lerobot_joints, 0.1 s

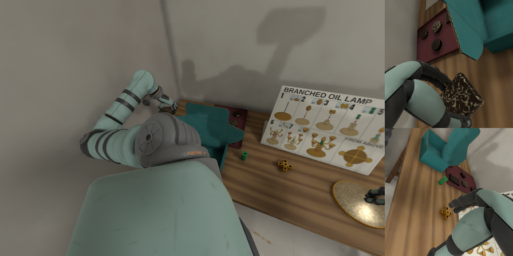R joints 80 28 -56 74 133 -92 -28, 480 35 221, 1 2 -100, -38 92 1, 81, tips 13 -10 103, 18 89 104, 3 90 105. L joints -56 31 75 112 116 -105 -14, -7 623 175, -26 13 -96, -96 -6 26, 53, tips 13 -7 104, 17 -72 105, 3 -73 105. Torso joints 275. Base. Head 78 46. Camera 54 81 603, 8 68 -73, 97 -21 -9
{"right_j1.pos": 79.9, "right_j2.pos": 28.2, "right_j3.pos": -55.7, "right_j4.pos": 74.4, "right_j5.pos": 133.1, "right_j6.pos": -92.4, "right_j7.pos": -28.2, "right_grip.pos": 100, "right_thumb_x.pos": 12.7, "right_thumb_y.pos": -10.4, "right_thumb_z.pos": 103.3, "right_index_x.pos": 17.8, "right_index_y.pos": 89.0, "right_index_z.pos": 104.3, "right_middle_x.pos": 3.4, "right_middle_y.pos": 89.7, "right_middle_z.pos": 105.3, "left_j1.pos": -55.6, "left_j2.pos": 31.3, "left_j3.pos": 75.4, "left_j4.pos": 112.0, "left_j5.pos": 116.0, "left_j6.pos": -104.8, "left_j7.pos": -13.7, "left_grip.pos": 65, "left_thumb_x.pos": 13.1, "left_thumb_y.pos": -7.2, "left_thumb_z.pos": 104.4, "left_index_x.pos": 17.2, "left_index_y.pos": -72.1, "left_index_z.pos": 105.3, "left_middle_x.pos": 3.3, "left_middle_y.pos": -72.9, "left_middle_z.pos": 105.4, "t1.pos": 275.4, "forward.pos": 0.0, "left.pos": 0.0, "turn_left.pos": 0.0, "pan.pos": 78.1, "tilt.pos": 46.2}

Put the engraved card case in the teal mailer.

{"right_j1.pos": 79.9, "right_j2.pos": 28.2, "right_j3.pos": -55.7, "right_j4.pos": 74.4, "right_j5.pos": 133.0, "right_j6.pos": -92.3, "right_j7.pos": -28.2, "right_grip.pos": 100, "right_thumb_x.pos": 12.6, "right_thumb_y.pos": -10.3, "right_thumb_z.pos": 103.3, "right_index_x.pos": 17.8, "right_index_y.pos": 89.0, "right_index_z.pos": 104.3, "right_middle_x.pos": 3.4, "right_middle_y.pos": 89.6, "right_middle_z.pos": 105.3, "left_j1.pos": -52.8, "left_j2.pos": 18.4, "left_j3.pos": 80.0, "left_j4.pos": 116.8, "left_j5.pos": 114.7, "left_j6.pos": -101.9, "left_j7.pos": -20.8, "left_grip.pos": 47, "left_thumb_x.pos": 13.7, "left_thumb_y.pos": -28.2, "left_thumb_z.pos": 101.5, "left_index_x.pos": 17.3, "left_index_y.pos": -58.6, "left_index_z.pos": 104.3, "left_middle_x.pos": 3.6, "left_middle_y.pos": -64.9, "left_middle_z.pos": 104.3, "t1.pos": 275.5, "forward.pos": 0.0, "left.pos": 0.0, "turn_left.pos": 0.0, "pan.pos": 78.1, "tilt.pos": 46.2}
